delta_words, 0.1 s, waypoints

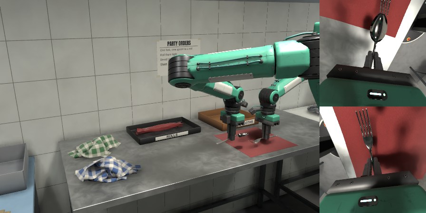R 521 525 1267, 1 100 -1, -47 1 88, 7. L 321 484 1169, 1 100 0, 47 0 -88, 7. Base. Camera 567, -1 27 96, 100 3 0

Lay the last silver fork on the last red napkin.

R down 2 close 2 L up 1 away 1 tipaway 0 close 1 B500499500
